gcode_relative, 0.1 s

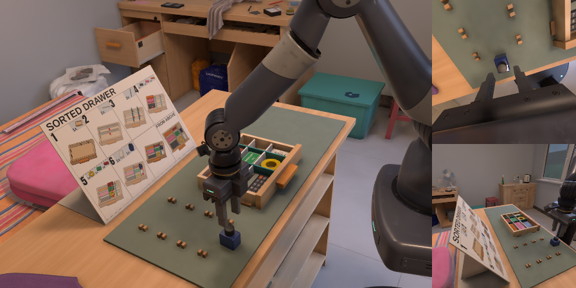R 488 113 97, -1 0 -100, -36 -93 0, 40. Base. Camera 284 801 741, 26 -81 -53, -96 -26 -7

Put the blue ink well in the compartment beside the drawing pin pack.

G91 G1 X0.1 Y1.1 Z-0.3
